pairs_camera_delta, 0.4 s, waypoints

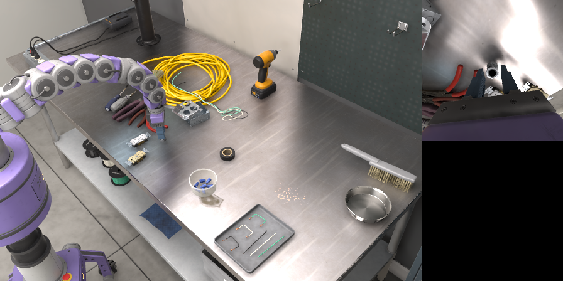R -209 -33 1758, 7 74 67, 6 67 -74, 36. Base. Camera 1178, -7 -74 -67

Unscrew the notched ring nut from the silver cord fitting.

position x=+0 y=+0 z=+0 rotation rx=+1.7 ry=+14.5 rz=+13.2 grip=+1 | base forward=+0 left=+0 turn_left=+0.0
